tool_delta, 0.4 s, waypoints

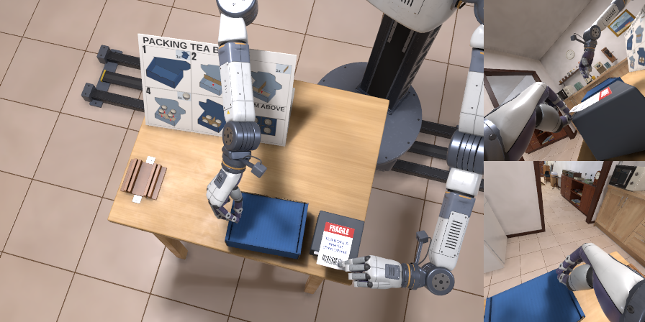R -86 1327 321, 28 86 -42, -83 0 -56, 0, tips 15 42 124, 24 51 125, 6 52 125, -10 41 61, -21 40 55. L 187 1393 203, -82 56 8, 56 83 -5, 0, tips 15 -37 124, 16 -54 126, 6 -44 74, -10 -40 66, -21 -39 60. Base. Camera 1478, -5 94 33, 100 5 0

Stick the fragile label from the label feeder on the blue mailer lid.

R500500500500500500501t500503499i499498500m500499500r500499500l501499501 L499479492t500495499i501507499m500500500r500500500l500500501 B500500500
